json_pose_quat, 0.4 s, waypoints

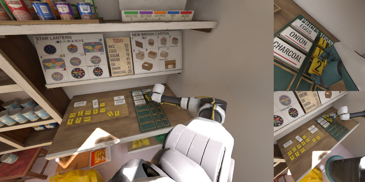R 398 -579 54, 1 -1 -100, 85 -53 2, 25, tips 15 20 124, 15 74 125, 6 45 62, -10 43 56, -22 42 51. Base. Head -45 40. Camera 50 -67 660, 54 -54 -65, -71 -71 0
{"arm": {"position": [0.398, -0.579, 0.054], "rotation": [0.008, 0.876, 0.482, 0.002], "gripper": 0.025, "thumb": [0.015, 0.020, 0.124], "index": [0.015, 0.074, 0.125], "middle": [0.006, 0.045, 0.062], "ring": [-0.010, 0.043, 0.056], "little": [-0.022, 0.042, 0.051]}, "base": [0.000, 0.000, 0.000], "head": [-0.785, 0.699]}

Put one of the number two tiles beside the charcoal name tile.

{"arm": {"position": [0.398, -0.579, 0.034], "rotation": [0.009, 0.875, 0.484, 0.002], "gripper": 0.009, "thumb": [0.016, 0.031, 0.122], "index": [0.016, 0.062, 0.123], "middle": [0.006, 0.045, 0.063], "little": [-0.021, 0.041, 0.052]}, "base": [0.000, 0.000, -0.001]}
